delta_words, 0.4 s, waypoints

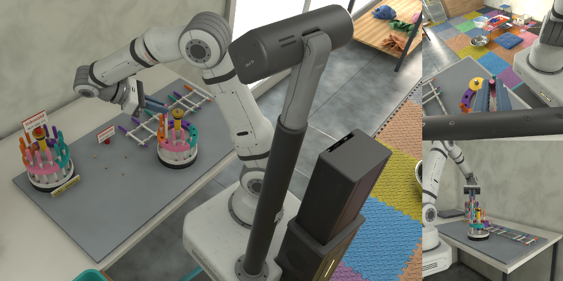R -89 775 905, 86 49 16, 19 0 -98, 9. Base. Camera 1033, 4 70 71, 100 -6 0

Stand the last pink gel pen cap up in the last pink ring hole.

R left 1 down 14 tipaway 0 close 3 B500500500
